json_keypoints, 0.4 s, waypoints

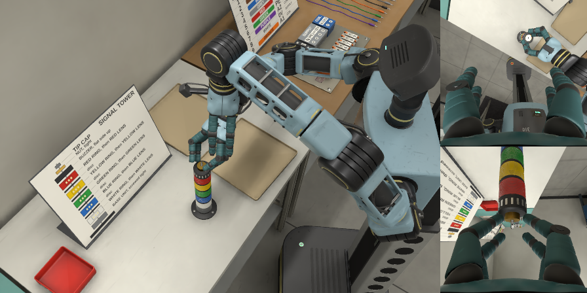R 529 32 268, 39 63 -67, -85 52 0, 30, tips 18 -23 131, 19 23 131, -19 23 131, -19 -23 131. L 467 98 516, 0 0 -100, 0 -100 0, 112, tips 19 66 131, 19 -66 131, -19 -66 131, -19 66 131. Base. Camera 421 740 1331, 5 -58 -81, -100 -9 0
{"right": {"points": [482.3, -44.4, 347.7, 550.3, 18.6, 267.6, 507.9, 44.7, 267.6], "thumb": [18.5, -23.4, 131.1], "index": [18.6, 22.6, 130.9], "middle": [-18.6, 23.3, 131.4], "ring": [-18.6, -22.7, 130.9]}, "left": {"points": [467.5, 98.1, 636.2, 467.4, 32.3, 516.1, 467.4, 164.0, 516.2], "thumb": [18.6, 66.1, 131.0], "index": [18.6, -66.1, 131.0], "middle": [-18.6, -66.1, 131.0], "ring": [-18.6, 66.1, 131.0]}, "base": [0.0, 0.0, 0.000]}

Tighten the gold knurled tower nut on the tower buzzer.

{"right": {"points": [488.6, -43.5, 347.5, 555.2, 21.5, 267.0, 507.5, 47.7, 267.1], "thumb": [18.5, -25.4, 131.1], "index": [18.6, 25.7, 130.9], "middle": [-18.6, 25.3, 131.4], "ring": [-18.6, -25.7, 130.9]}, "left": {"points": [468.8, 99.9, 635.5, 468.7, 34.0, 515.6, 468.7, 165.7, 515.4]}, "base": [0.0, 0.3, 0.001]}
